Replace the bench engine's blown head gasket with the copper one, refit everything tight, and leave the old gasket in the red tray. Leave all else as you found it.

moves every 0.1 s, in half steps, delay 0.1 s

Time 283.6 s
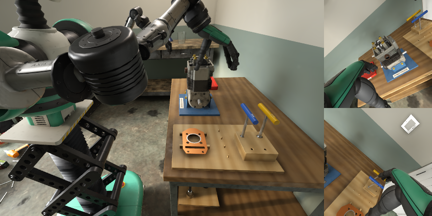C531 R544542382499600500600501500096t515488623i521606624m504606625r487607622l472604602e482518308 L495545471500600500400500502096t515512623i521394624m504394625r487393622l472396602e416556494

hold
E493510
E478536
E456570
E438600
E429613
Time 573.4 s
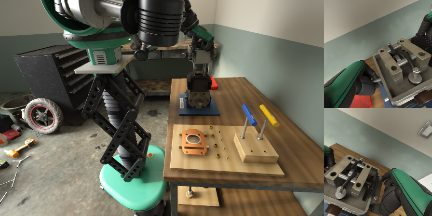C531 R546542438500597524599503487044t513509624i512590627m507545563r490543556l478542551e501504346 L550551475497595470400500510000t508447619i519458621m506455561r490457556l478458551e465552524

hold
R500474518 L504470498502504498500
R499460516501496494500 L504456498
R499448516503496494500 L504446498
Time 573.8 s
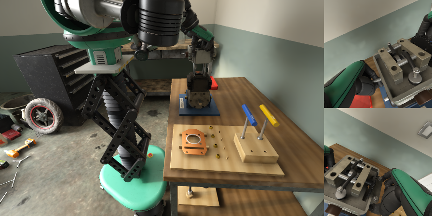C531 R546542438500597524599503487044t513509624i511590627m507545563r490543556l478542551e501503346 L550550475496596471400499510000t508447619i519458621m506455561r490457556l478458551e465552524

R501448516 L504446498502506498500
R513448513e506476501 L515444493
R529454507e506476501 L529452487
R552464497e506480503 L552466477
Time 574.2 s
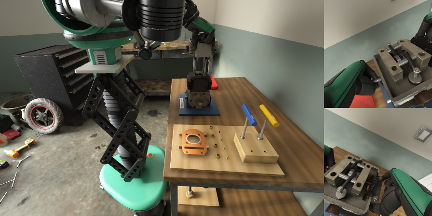C531 R547534439501597525599502486043t513510624i511591627m507545563r490543556l478542551e502500347 L551542476497596471401500511000t508446619i519458621m506454561r490457556l478458551e472550524

R569480490e507488507 L570482472
R581490487e507494509 L582490469
R585490488t506548485i507452493e509494515 L586490472
R585492490e509492515 L586492472
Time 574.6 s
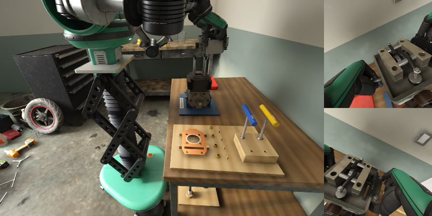C531 R561532435501597525599502486043t513510624i511591627m507545563r490543556l478542551e502498348 L565539472497596472401500511000t508446619i519458621m506454561r490457556l478458551e484546521

R583494490e512496521 L584496474
R578506491e512502525 L578508473
R572522492e510510525 L572524473
R560538493 L562540474
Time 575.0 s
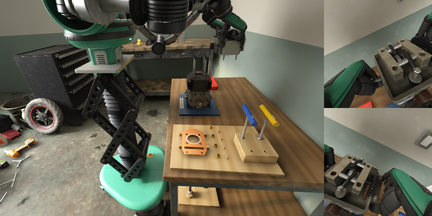C531 R578534432501597525599502487043t513510624i511591627m507545563r490543556l478542551e504498351 L582541468496596472401499512000t508446619i519458621m506454561r490457556l478458551e494541515

R550552494 L550554477
R538562497 L538564480
R534566499 L533568483
R530566501 L531568485
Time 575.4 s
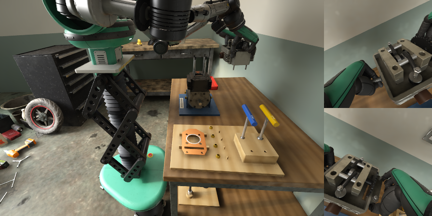C531 R590548428501597525599502487043t514510624i512590627m507545563r490543556l478542551e505504357 L594556465496596471401499512000t508446619i519459620m506454561r490457556l478458551e497540509

R530568499 L531568485
R528566499e502520526 L529568483
R524564500 L525566484
R516558505 L517562488502502496500
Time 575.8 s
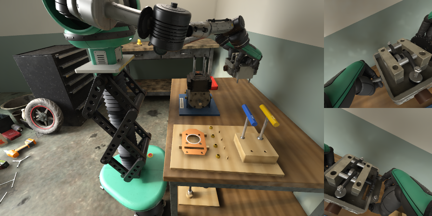C531 R596563427501597525599502487043t514510624i512590627m507545563r490543556l478542551e506509361 L600570463496596471401499512000t508446619i519459620m506454561r490457556l478458551e498540506

R509558507 L509558491
R503554508t503548485 L503554492
R501552508 L501552492
R499550508 L499552492e506496497
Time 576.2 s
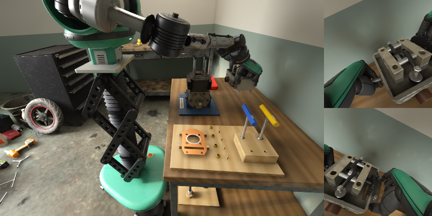C531 R599577426502597526599502487042t514510624i512590627m507545563r490543556l478542551e505514366 L603585462497596472401500511000t508446618i519460620m506454561r490457556l478458551e499541503

R499550510 L499552494e508494501
R497552512 L500552496
R497550512 L500550496i506528478
R497546510 L497544494
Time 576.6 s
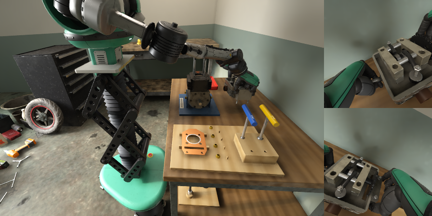C531 R599592426502597526599502486042t514511624i512590627m507545563r490543556l478542551e504521373 L603600462497596472401500511000t508446618i519460620m506454561r490457556l478458551e500540501

R497534510 L499534494
R499514508500496496500 L499514494
R499496510 L501496494
hold
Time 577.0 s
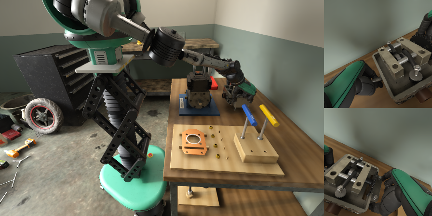C531 R599600426502597525599501486041t514511624i512590627m507545563r490543556l478542551e503523378 L603608462497596472401500511000t508446618i519460620m506454561r490457556l478458551e501539499

hold
hold
Re506486497
Re510480497
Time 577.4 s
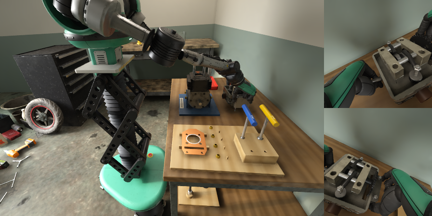C531 R599600426502597525599501486041t514511624i512590627m507545563r490543556l478542551e503522378 L603608462497596472401500511000t508446618i519460620m506454561r490457556l478458551e501539499

Re514474497
Re514476497
Re512474499
R499494510 L501494494
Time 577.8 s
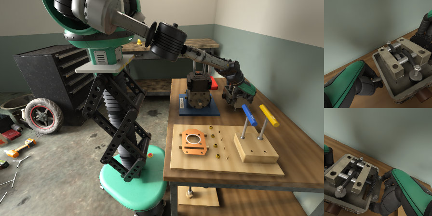C531 R599600426503597525599501486041t514511624i512590627m507545563r490543556l478542551e505518378 L603608462497596472401500511000t508446618i519460620m506454561r490457556l478458551e501539499

R499504512500496498500 L501508494498504500500
R497516512498498500500 L501520494496506500500
R497518512498498500500 L504520496496506500500
R499516512 L504516496
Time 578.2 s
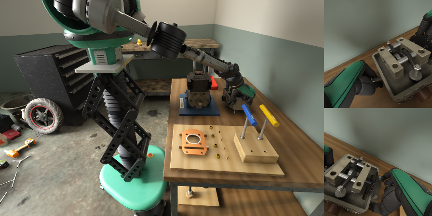C531 R599605426502597524599502485041t514511624i512590627m507545563r490543556l478542551e505520383 L603614462496595470401500513000t508446618i519460620m506454561r490457556l478458551e504536495

R499512510 L501510494
R499508510 L501504494e528464475
R499506510t502547485 L501500492e534452471
R499502510 Le530456475
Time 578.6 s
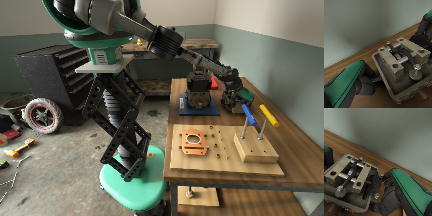C531 R599609426501597524599502485041t514511624i512590627m507545563r490543556l478542551e503523391 L603618462496595470401500513000t508446618i519460620m506454561r490457556l478458551e509529490

L501490492
hold
R499488510
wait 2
Le515476491
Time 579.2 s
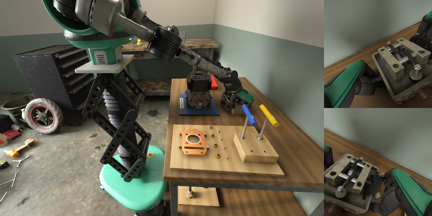C531 R599610426502597524599502485041t513511624i512590627m507545563r490543556l478542551e503523392 L603618462496595470401500513000t508446618i519460620m506454561r490457556l478458551e511526489

hold
R501488510e509494487 Le517478490
Re509494489 Le509488493
Le510490495
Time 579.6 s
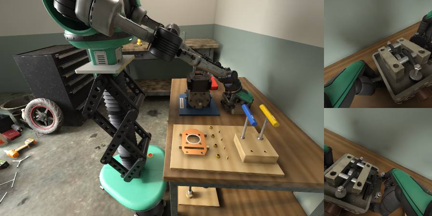C531 R599611426502597524599502485041t513511624i512590627m507545563r490543556l478542551e503523391 L603619462496595470401500513000t508446618i519460620m506454561r490457556l478458551e513524488

R499486510500496498500 Le506494495
Le506494497
Le506496497
hold
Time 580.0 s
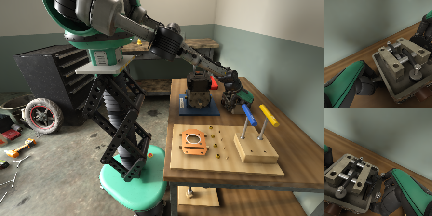C531 R599610426502597523599502485041t513511624i512590627m507545563r490543556l478542551e504523390 L603618462496595470401500513000t508445618i519460620m506454561r490457556l478458551e513523488

hold
R499486514500494496500 L503484492
R500484520499490494500 L505482488
R498482522 L505482488500504500500
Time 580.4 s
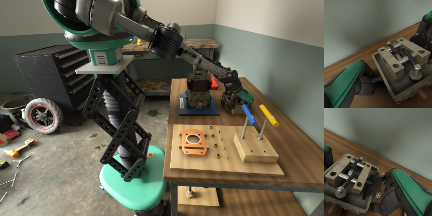C531 R599610426502597523599501485041t513511624i512590627m507545563r490543556l478542551e504523390 L603618462496595470401500513000t508446618i519460620m506454561r490457556l478458551e513523488

R498484522
hold
hold
hold
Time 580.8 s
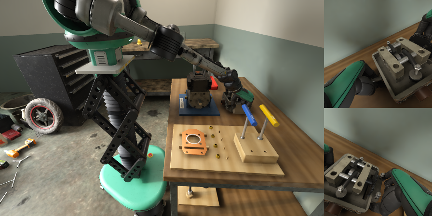C531 R599610426503597523599501486041t513512624i511591626m507545563r490543556l478542551e504523390 L603618462495595470401499513000t508446618i519460620m506455561r490457556l478458551e512525489

R496488520e497508494 L501486486e513478489
R494498523502492498500e489532493 L501494484e516484495
R496506522e482554498 L503502484502506498500e515500507
R498504520e478558506 L504504482500504500500e509510513
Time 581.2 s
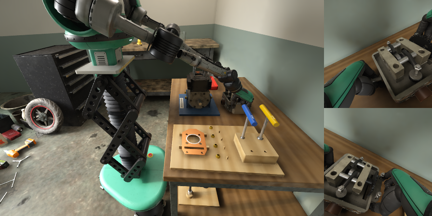C531 R599611426502597523599501486041t513512624i511591626m507545563r490543556l478542551e503525389 L603619463496595470401500513000t508446618i519460620m506455561r490457556l478458551e513524488

R500498520t506546485i507452494e479544512 L502498482e505506508
R502498518 Le502500498
hold
R500498520
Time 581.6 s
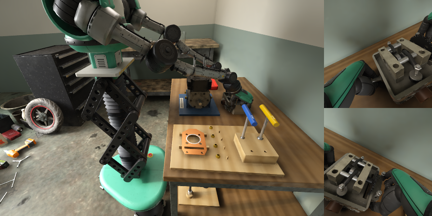C531 R599611426502597524599501486040t515513624i511592626m507545563r490543556l478542551e499533390 L604619463496595469401501513000t508445618i519460620m506454561r490457556l478458551e515525491

hold
Rt504544486i507454495 Lt512471481i506526480
Rt501522496i503478501 Lt506485493i503514492m500500501
Rt500499500i500500501 Lt500501500i500501500
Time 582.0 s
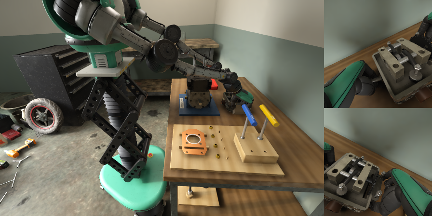C531 R599611426502597523599501486040t515513624i511592626m507545563r490543556l478542551e500533390 L604619463496595470401500513000t508445618i519460620m506454561r490457556l478458551e515525491

Ri500501500 Li500499500
Rt500499500i500500501 L494500482t501501500
Rt501500500i501496501 Lt501502501i500500499
Rt501499500i501498501 Lt502505501i500497500
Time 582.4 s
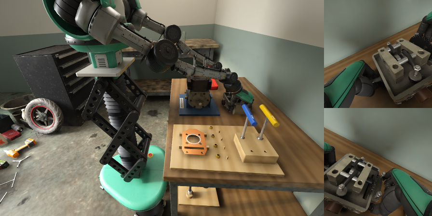C531 R600611427503597524599500487048t514509624i511600625m507545563r490543556l478542551e499533390 L604619463496595469401500514000t507447618i519458620m506454561r490457556l478458551e514526491

Rt501490500i502503500m500499505r500499502l500499501 Lt505518505i498484503m500502505r500501502l500502504
Rt501479499i504504499m500498507r500498506l500498505 Lt508526507i496475505m500503509r500502506l500501503
Rt500480498i506503500m500498508r500499504l500499504 Lt511528506i496473504m500502512r500501504l501502506
Rt500489498i507502500m500500506r500499503l500499503 Lt506514503i498487502m501501509l501500503
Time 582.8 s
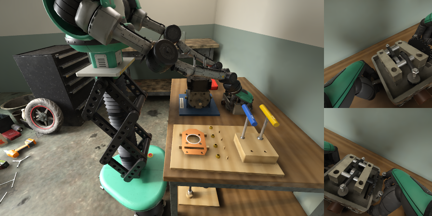C531 R599611427503597524599500487060t515499625i510604623m507544567r490542558l478540553e499533390 L605618461496595469401501514000t510461622i517445623m506456564r490459559l478460554e515525491

Ri507502500r500498504l501498503 Lt501502501i500499501m501502511r500500502l500500503
Ri507500501m500501502 Lt498496500i500504501m500501512l500500502
Rl501499502 Li500504501m499500512r500500502
Rr500500502l500500501 Li500503500m499498511r500500502
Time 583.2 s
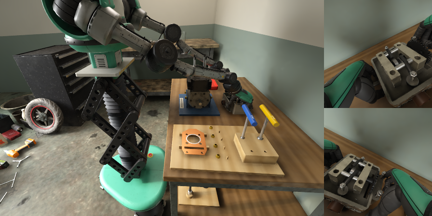C531 R599611427503597524599500488073t515488623i514607623m507544573r490539564l479538557e499533390 L605617461496595470401501514013t515474625i515433626m507459570r490459562l478460558e515524490

Ri504497501l500501501 Li500503500m499496511r500500502l501500501
Rr500501501 Li500503499m499495510r500500502
Ri503496502r500501501l500501501 Lm499495509
Ri501497502 Li500501499m499498503r500501501
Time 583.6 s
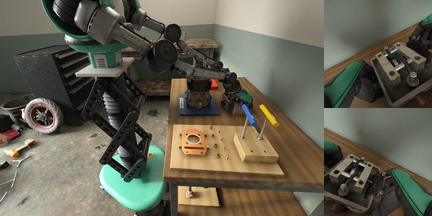C531 R599611428503597524599500488073t515488623i518607623m507544574r490540565l479539559e499533391 L605618461496596471401500514011t515472624i515436626m506456580r490459565l479460559e515525490

Lm500499500
Ri500496501 Lm500501498
Ri500497501 Lt500501500m500501497
Ri500498501 Lm500502494
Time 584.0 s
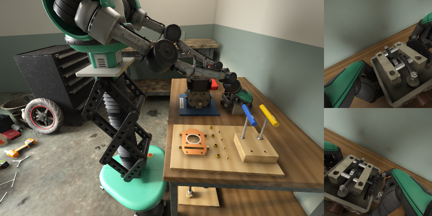C531 R599611428503597524599500488071t515488623i517604624m507544574r490540566l478539559e499533391 L604618461496595470401500514011t515471624i515436625m506454582r490460566l479460559e515525490

Ri500499500 Li500499500m500503495
Lm500502496
Ri500498500 Lt499501501
Li500498501m500501497
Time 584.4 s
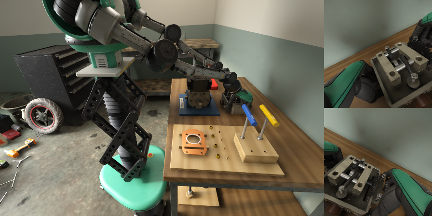C531 R599611428503597524599500489070t515488623i516602625m507544574r490540566l478539559e500533391 L604618461495595470401500514010t515471624i515436625m506456576r490460566l479460559e515525490

Ri500503499 Lt499502501
Lm500501497
Ri500504499
Ri500503499 Li500497501
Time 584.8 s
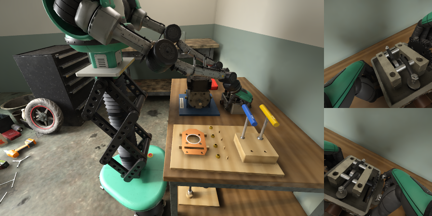C531 R599611428503597524599500489071t515488623i516604624m507544574r490540566l478539559e499533391 L604618461495595470401500514010t515471624i515436625m506456574r490460566l479460559e515525490

Ri500503499
Lt499503500m501501499
Li500496500
Ri500499500 Lm500502499
Lt499503501
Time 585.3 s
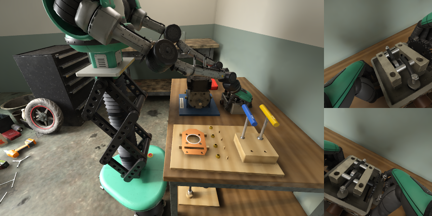C531 R599611429503597524599500489073t515488623i515607623m507544574r490540566l478539559e499533391 L604618461496595470401500514010t515471624i515436625m507456574r490460566l479460559e515525490

Li499496501
hold
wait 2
Lm500501499
hold
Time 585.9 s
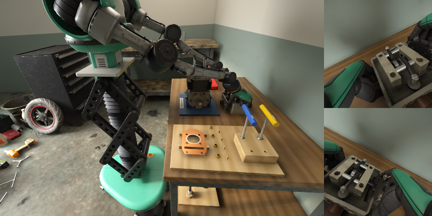C531 R599611429503597524599500489072t515488623i515606623m507544574r490540566l478539559e499533391 L604618461495595470401500515011t515471625i515435625m506457574r490460566l479460559e515525490

hold
R500498498 Lt499504500
R501486494 L496506496
R501476490502500500500 L496504496i500496500
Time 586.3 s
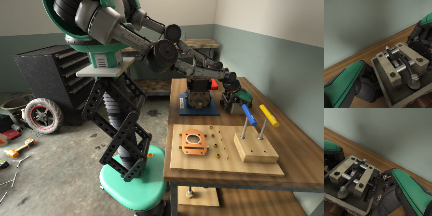C531 R599610429503597524599500489072t515488623i515606623m507544574r490540566l478539559e499534390 L604618461495595470401500515012t515473624i515435625m506457574r490460566l479460559e515525490

R501480490e497508468
Re500500482
R498498498500498500500 Lt500500501i500499500
Ri500499501 Lt501492499i501507499m500500499r500500499
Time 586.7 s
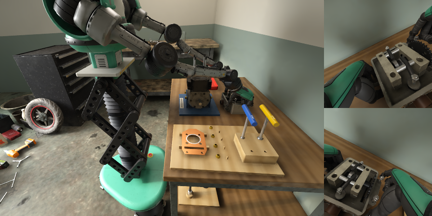C531 R599608427503597525599500489072t515488623i515606623m507544574r490540566l478539559e499535386 L604618461495595470401500515013t515474624i515434625m506457574r490460566l479460559e515524490

R500500500 Lt501485496i502514496m500500497r500500497l500500497
Lt502481494i503517495
Lt501491497i502510497m500500497r500500497
Lt501499500i500500501m500500497r500500497l501499498
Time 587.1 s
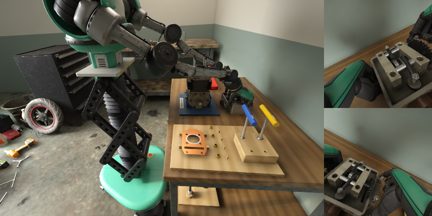C531 R599608428503597524600500490072t515488623i515605624m507544574r490540566l478539559e499535386 L604619461495595470401499515000t514461621i517447622m506456572r490460563l479460556e515525490

Lt501503501i499495502m500500497l501499498
R498494498 L498500496t501503501m500500498
R499482492 L500500496t501508502i499489502m500501500r500500501l501501501
R499466486502500500500 L502498498t501517502i499480502m500500502r500500502l501502503
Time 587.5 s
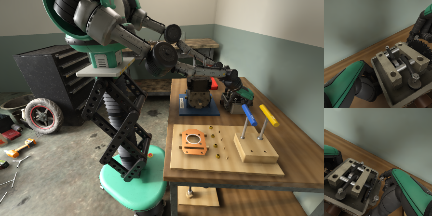C531 R599607428503597525600499490072t515488623i515605624m507544574r490540566l478539559e499535385 L604619461495595470401500515000t514464622i516444623m506455570r490460560l479460555e515525490

R501446484508498501500 L502498498t501521502i499478502
R501438484510498501500 L502498498t500519501i499482501m500500502r500500502l500500502
R503442486508496501500 Lt500514500i500487500r500500502l500500502
R503458490506498501500 Lt500506500i500490500m500501502r500500502
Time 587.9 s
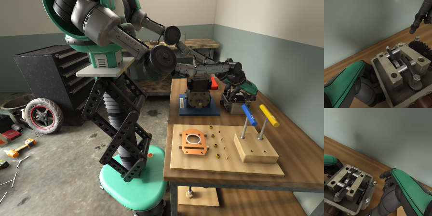C531 R599597425503596529600500491072t515488623i515605624m507544574r490540566l478539559e497536378 L605618461495595470401499515032t515486625i515423625m506455572r490460563l479461558e514527490

R501476494 L502500500t500500499i501492500m500501502r500500502e490518495
R500492498 L502500502t500497500i501495500l500500501e481530494
L498500504e482528496
L499498506i501499500e490516499
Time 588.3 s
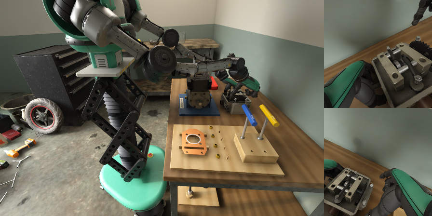C531 R599593423501595531600501492072t515488623i515605624m507544574r490540566l478539559e497536374 L605618461495595470401500515037t515488624i515415625m506456574r490460566l479461559e512530489

L501498510t500495500i500504500e498504504
L501500512t501486498i501516499m500500498r500499498l500499498e503498506
L501500510t502476496i502525497m500500497r500500497l501500497e503496506
Lt499505500i499499500m500500501r500500501l500500501e500498502
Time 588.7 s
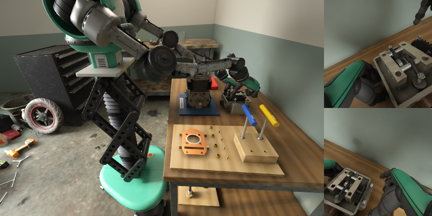C531 R599593423501595531600501492072t515488623i515605624m507544574r490540566l478539559e497536374 L605618463495595470401500515015t516473623i516430624m506456572r490460564l479461558e511531490

Lm500500502l500500502
hold
hold
hold
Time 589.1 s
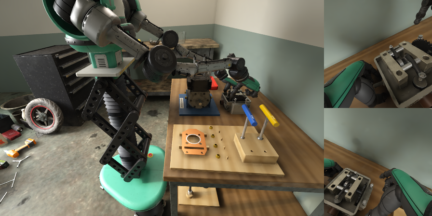C531 R599593423502595531600501492072t515488623i515605624m507544574r490540566l478539559e497536374 L605618463495595470401500515033t514486624i515420625m506456574r490460566l479461560e511531490

R499476494 L501486506
R499450486 L501472512
R498420476 L498456520
R495404470 L494444527
